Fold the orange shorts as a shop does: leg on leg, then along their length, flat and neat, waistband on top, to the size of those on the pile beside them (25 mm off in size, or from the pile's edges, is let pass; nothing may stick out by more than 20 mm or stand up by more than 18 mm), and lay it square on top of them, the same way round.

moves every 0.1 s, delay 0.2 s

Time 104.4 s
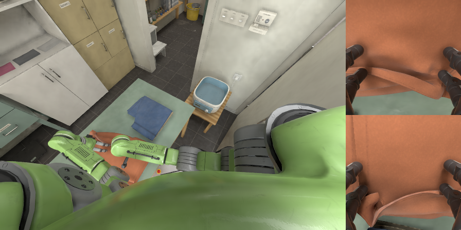C563 R442694278500600500403500525106t518439647i518561647m482560647r482439647e517626262 L378693294506599516406500534103t518560647i518440647m482440647r482560647e439636243 E488563

R507499508500503500500 L505499512500496500500
R506499508501503500500 L506499512501496500500
R506500508501503500500 L506499511500497500500
R506500507500502500500 L505499510500497500500
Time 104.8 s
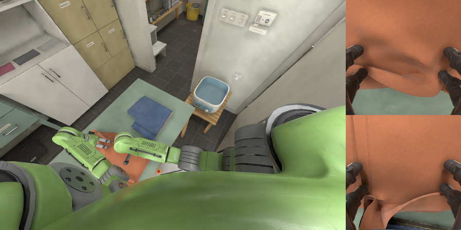C563 R444694282500600500404500529106t518439647i518561647m482560647r482439647e519626263 L380693300505599516404500528103t518560647i518440647m482440647r482560647e439637244 E488563

R505499504500501500500 L503499507
hold
hold
hold
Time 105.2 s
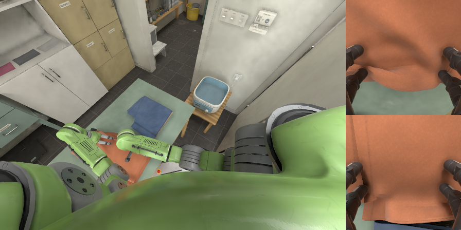C563 R446694285500600500405500532106t518439647i518561647m482560647r482439647e520626263 L381693303504599516403500525103t518560647i518440647m482440647r482560647e439637245 E488563

R502497501500501500500 L503499502500499500500
R503493504500502500500 L504498506
R504491505499503501500 L505497510500498501500
R505490505498503501500 L505497511501498500500
